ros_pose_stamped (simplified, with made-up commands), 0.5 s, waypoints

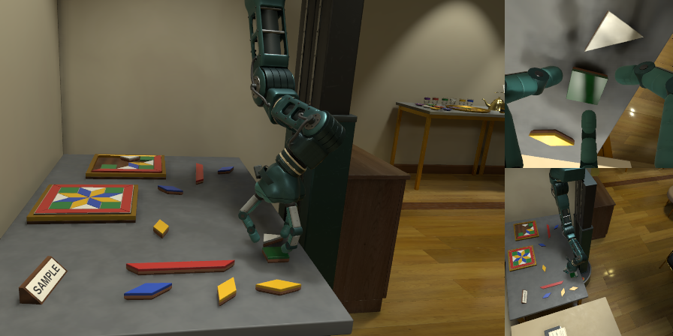R 116 366 34, 1 -1 -100, -95 30 -1, 62, tips 0 -40 146, 34 20 146, -34 20 146. Base. Camera 420 1167 419, -28 -92 -27, -96 27 7
pose: {position: {x: 0.1158, y: 0.3662, z: 0.0339}, orientation: {x: -0.592, y: 0.806, z: -0.005, w: 0.000}}
gripper: {position: 0.0624}
thumb: {thumb_x: 0.0000, thumb_y: -0.0396, thumb_z: 0.1457}
index: {index_x: 0.0342, index_y: 0.0198, index_z: 0.1457}
middle: {middle_x: -0.0341, middle_y: 0.0197, middle_z: 0.1457}
base: {forward: 0.0000, left: 0.0000, turn_left: 0.000}

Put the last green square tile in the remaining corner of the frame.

pose: {position: {x: 0.1125, y: 0.3743, z: 0.0328}, orientation: {x: -0.592, y: 0.806, z: -0.001, w: 0.000}}
gripper: {position: 0.0613}
thumb: {thumb_x: 0.0000, thumb_y: -0.0389, thumb_z: 0.1457}
index: {index_x: 0.0335, index_y: 0.0194, index_z: 0.1454}
middle: {middle_x: -0.0341, middle_y: 0.0194, middle_z: 0.1458}
base: {forward: -0.0004, left: 0.0000, turn_left: -0.001}
